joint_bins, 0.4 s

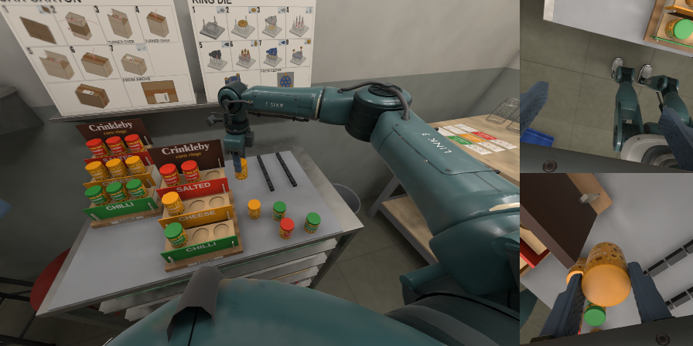R joints 94 18 -96 72 -84 87 -11, 542 -74 192, 0 0 -100, 90 -43 0, 43. L joints 3 125 26 122 -46 92 -139, 296 294 393, 0 0 -100, 0 -100 0, 110. Torso joints 468. Base. Head -15 43. Camera 109 -22 551, 71 -19 -68, -26 -96 0

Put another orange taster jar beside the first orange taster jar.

145 116 142 136 138 149 55 90 128 128 128 128 128 128 128 255 128 128 128 128 128 128
